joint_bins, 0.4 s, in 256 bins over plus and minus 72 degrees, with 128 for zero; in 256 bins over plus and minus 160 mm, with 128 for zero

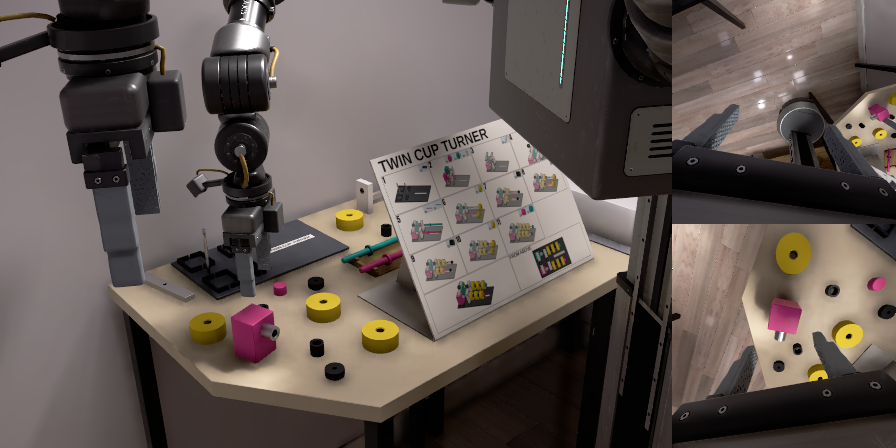R joints 96 14 -126 101 -55 0 14, 487 -136 141, -1 0 -100, -31 -95 0, 72. L joints 131 31 -130 89 -75 34 140, 560 333 439, 0 0 -100, 0 -100 0, 110. Torso joints 854. Camera 466 846 668, -9 -90 -42, -99 12 -4

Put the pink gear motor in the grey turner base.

118 129 131 117 127 124 154 167 128 128 128 128 128 128 128 255 126
